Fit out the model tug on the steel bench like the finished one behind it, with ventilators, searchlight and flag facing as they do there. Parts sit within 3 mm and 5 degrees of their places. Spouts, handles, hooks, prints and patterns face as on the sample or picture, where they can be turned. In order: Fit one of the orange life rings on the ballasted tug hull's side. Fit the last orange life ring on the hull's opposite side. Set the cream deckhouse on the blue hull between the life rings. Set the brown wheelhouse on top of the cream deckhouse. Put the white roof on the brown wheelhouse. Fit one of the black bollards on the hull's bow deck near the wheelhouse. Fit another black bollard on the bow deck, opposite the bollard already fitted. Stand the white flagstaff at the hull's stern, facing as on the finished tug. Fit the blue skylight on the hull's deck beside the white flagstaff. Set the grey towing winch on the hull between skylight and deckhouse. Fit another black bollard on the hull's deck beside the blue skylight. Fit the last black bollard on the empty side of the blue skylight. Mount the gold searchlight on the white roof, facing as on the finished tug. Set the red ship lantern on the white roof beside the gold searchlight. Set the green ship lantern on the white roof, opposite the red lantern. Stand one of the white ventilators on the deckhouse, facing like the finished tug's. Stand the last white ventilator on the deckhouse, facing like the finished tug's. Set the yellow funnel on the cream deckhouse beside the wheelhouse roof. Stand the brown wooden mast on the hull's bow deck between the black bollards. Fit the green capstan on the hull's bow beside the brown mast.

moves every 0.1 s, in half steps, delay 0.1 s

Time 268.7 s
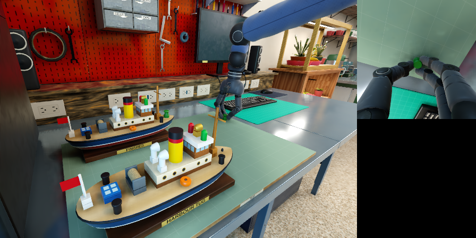C521 R559568452493600501423494563005t500485676i515516679m485508677e631444373

R468470386t500505498i500493498m500498499
R464466370500498500500
R460464362500496500500t500506498i500492498m500498500e538482484
R461466358i500491497m500498499
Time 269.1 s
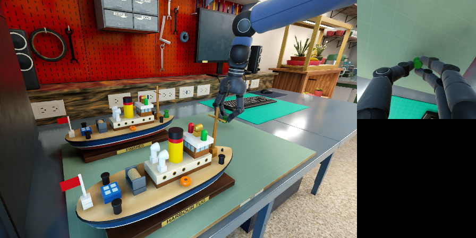C521 R552563429493600503422493562003t500485676i515516679m485506676e641441369

R460464360497496500500
R459466358497496500500t500506498e516490492
R459464361497496500500e507486495
R460464357497496500500e497484498
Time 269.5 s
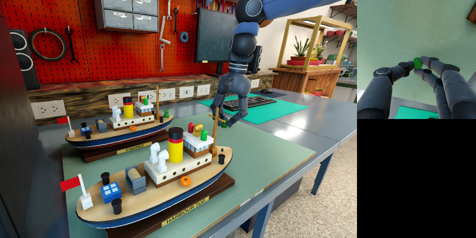C521 R544556400493600503420493560002t500486676i515516679m485504675e647437366

R461466358e490484500
R460466362497496500500
R461468368
R468474389
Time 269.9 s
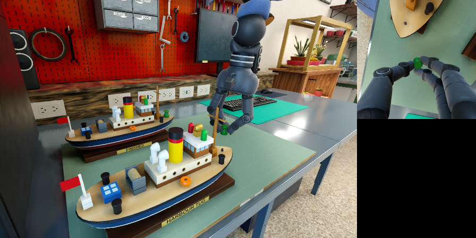C521 R536550371493600502419493558002t500486676i515516679m485504675e645432366

R473482411
R480492438e479494507
R485498458e483496505
R493504474
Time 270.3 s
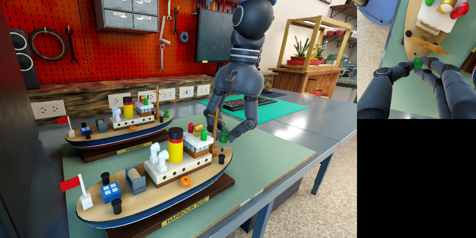C521 R531547355493600502419493558002t500486676i515516679m485504675e639430368

R495508483
hold
hold
hold
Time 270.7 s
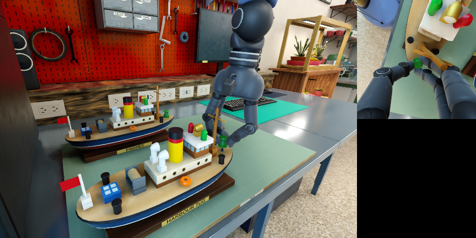C521 R531548353493600501419494558002t500486676i515516679m485504675e637430369

hold
hold
hold
R500498497
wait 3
R498498496
R499500494
R501502496
R501504496
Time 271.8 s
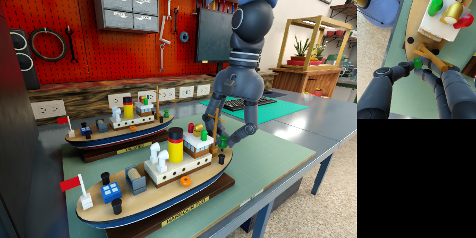C521 R531549352493600501419494558002t500486676i515516679m485504675e637430369

R500504497
R498504496
R497504498
R500506497
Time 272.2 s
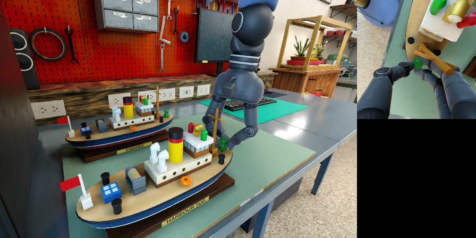C521 R531550352493600501419494558002t500486676i515516679m485504675e637431369

R500508497
R500510497
R498510499
R498510499
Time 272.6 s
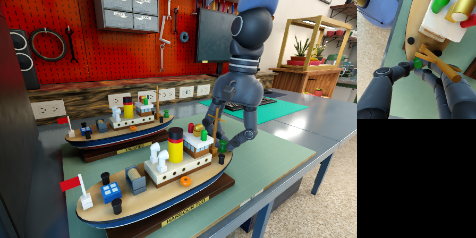C521 R531552352493600501419494558002t500486676i515516679m485504675e637433369

Rt500504499i500492497m500501501
Rt500503499i500493498m500502501
R500502497
R500500497
hold
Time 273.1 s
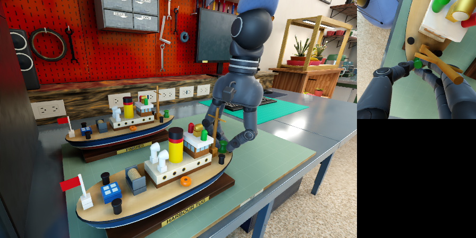C521 R531552352493600501419494558003t500485676i515516678m485505676e637433369

hold
R500500497t500502500i500496499
Rt500501500i500499500
Rt500498500i500502500m500502500
Rt500497500i500503500m500503500
Rt500496500i500504500m500505500
Rt500491500i500508500m500513501
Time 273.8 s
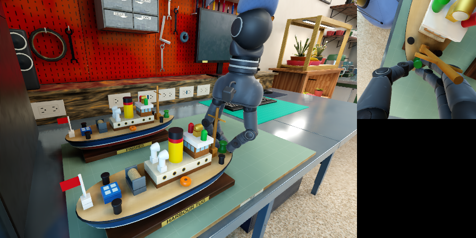C521 R531552352493600501419494558007t500483676i515518679m485507676e637433369

Rt500488500i500510499m500515501
Rt500488500i500506499
Rt500491500i500501500m500507501
Rt500500501i500498500
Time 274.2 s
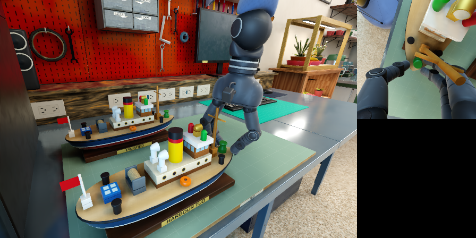C521 R531552352493600501419494558030t500471676i515527678m485522677e637433369

Rt500503500
Rt500504500m500501500
R500492497
R500484497m500501500
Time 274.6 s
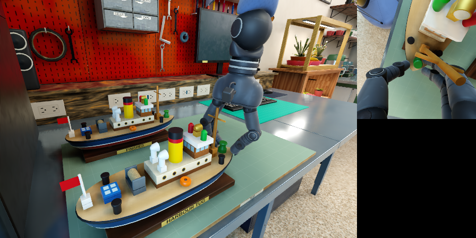C521 R531552352493600501419494558029t500473676i515525678m485524678e637433369

R500468497t500501500e511480493
R498448496
R497420498501498498500
R497394498501496498500
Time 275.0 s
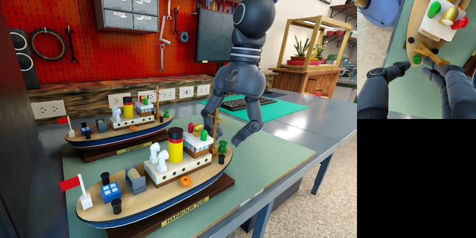C521 R531545352493600501419494558028t500474676i515525678m485524678e638429368

R491378498500484497500e510434477
R486374499500468497500e501428476
R477386500499456494500e483418476
R467410500499454494500e467406474
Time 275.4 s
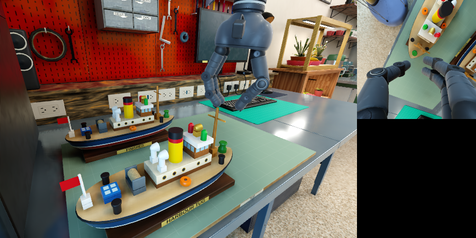C521 R529520352494600501411494544028t500474676i515525678m485524678e639416364

R453442499499454494500e444402474
R435470495501454496500e421426487
R426492480501454496500e410458501
R428502459501452496500
